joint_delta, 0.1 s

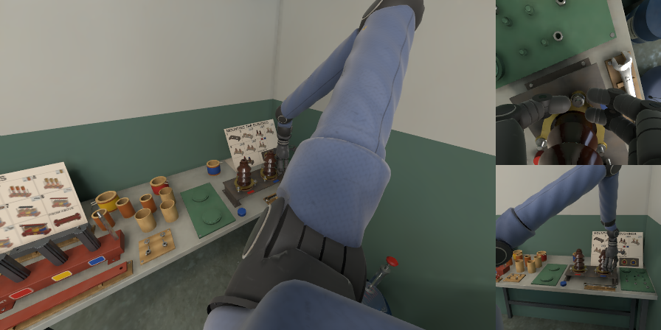R joints 20 129 -71 106 -38 24 -32, 221 -925 79, 0 0 -100, -48 88 0, 20, tips 0 -22 159, 15 21 160, -15 21 160. Torso joints 612. Base. Head -68 32. Camera 85 -93 640, 32 -78 -53, -93 -38 0

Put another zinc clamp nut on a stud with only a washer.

R502511495497500512492503t500498500i500502500m500502500 B500500500 E501500
